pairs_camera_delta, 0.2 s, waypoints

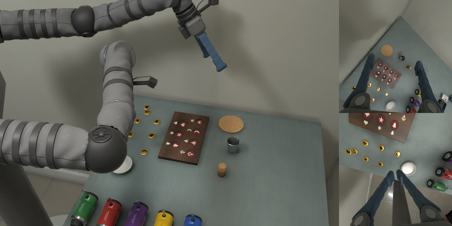R -138 28 1120, 2 74 67, 22 65 -72, 8. L 143 -173 1098, 52 71 48, 20 44 -87, 124. Camera 1724, -3 -73 -68

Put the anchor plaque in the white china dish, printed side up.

R: position x=+39 y=-35 z=+106 rotation rx=+0.9 ry=+1.7 rz=+0.9 grip=+1 | L: position x=+60 y=-43 z=-84 rotation rx=-4.8 ry=+12.9 rz=-13.6
